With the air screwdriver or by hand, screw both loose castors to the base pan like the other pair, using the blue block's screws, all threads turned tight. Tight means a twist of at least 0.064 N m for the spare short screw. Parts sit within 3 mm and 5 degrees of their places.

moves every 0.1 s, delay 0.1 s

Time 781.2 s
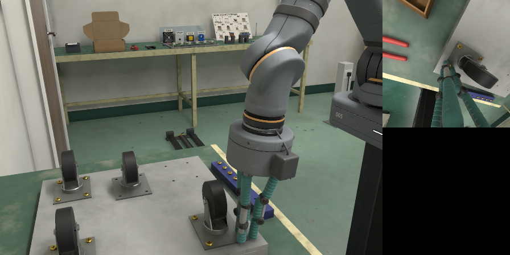C521 R517596370490600502401490513014e559480390

R497500497499555501500
R495500498499556501500
R495500499499556501500
R495500501500556501500e497512497
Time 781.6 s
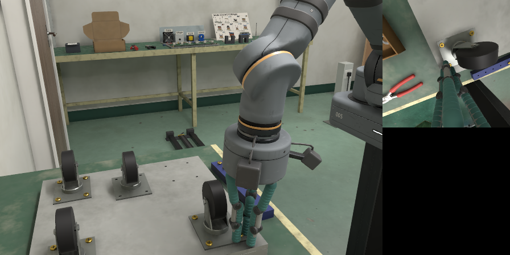C521 R517596368495600508444491582014e558485386

R495500502500552501500
R497500502500533501500
R499500503500512501510
R500500503501502501506
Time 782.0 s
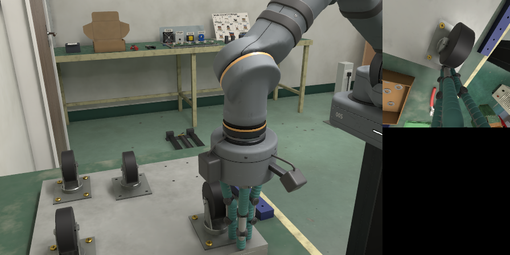C521 R515596368502600509510491599014e555489386

hold
hold
hold
hold
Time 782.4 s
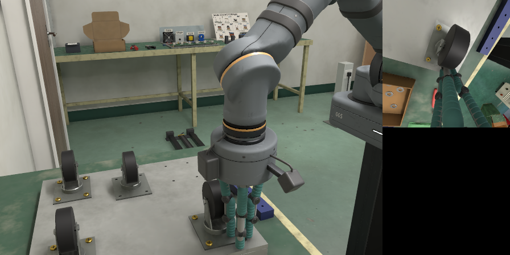C521 R515596368501600510512490599020e556489386

R502500499500476500500
R504500499500452500500
R505499500500444500500
R505500502499443499500
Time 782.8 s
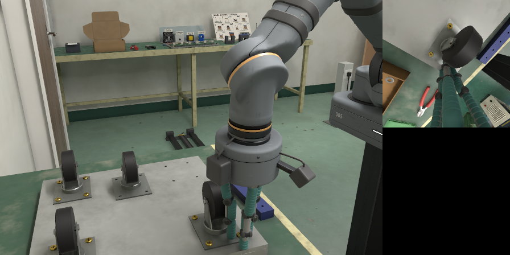C521 R515596368497599510476490597020e557487385

R503500504500443499500
R502500504500444500500
R502500504500444500500
R501500505500443499500
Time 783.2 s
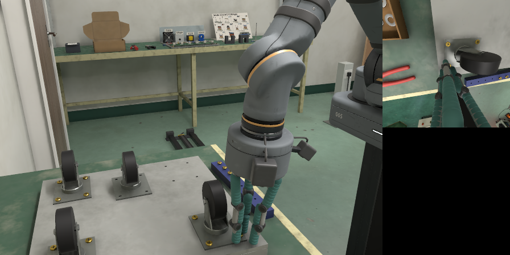C521 R517596369491600504411490545020e560482389

R499500505500443499500
R498500505500448499500
R499500503500468500500
R500500500500489500480
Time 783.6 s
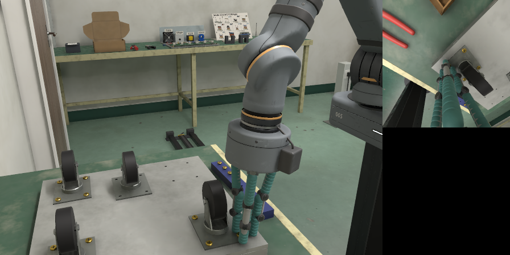C521 R517596371491600497407490464020e557478394

R501500499500500500500
hold
R500500500500502499500
R500500500500506499500
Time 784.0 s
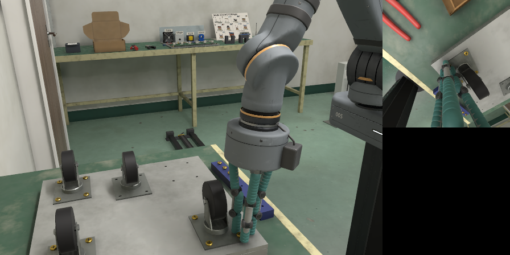C521 R517596371491599496411490456016e556478395

R501500498500525500500
R501500497500545501500
R500500496500555500500e510508487
R499500496499556500500
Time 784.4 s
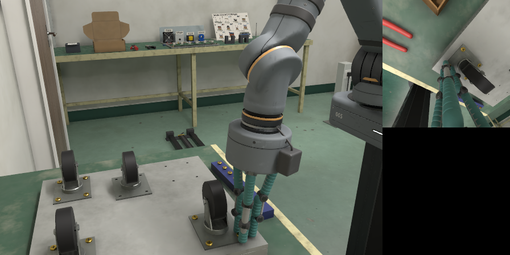C521 R517596371490599500401490491014e558479392

R498500496499556500500
R497500496499556501500
R497500497499556501500
R496500498500556501500
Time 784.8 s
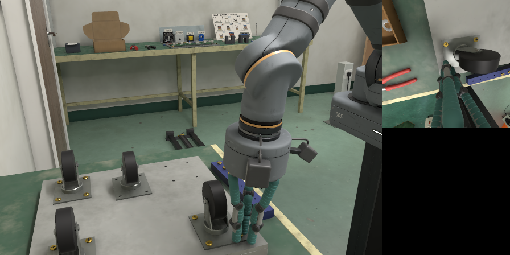C521 R517596369494600507428490569014e559484387

R496500499500556501500
R496500499500552501500
R497500500500532501500
R499500500500511501510
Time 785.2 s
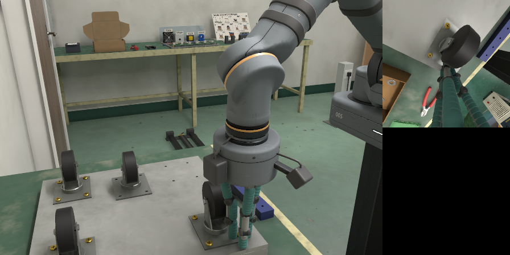C521 R515596368501599510502490599014e555489385

R500500500500502501505
hold
hold
hold
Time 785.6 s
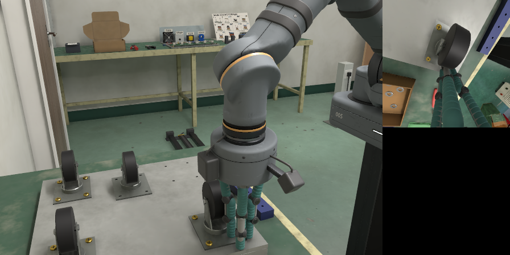C521 R515596368501600510512490599019e555489386

hold
R502500499500476500500
R504500499499452500500
R505499500499443500500
R504499502500443500500
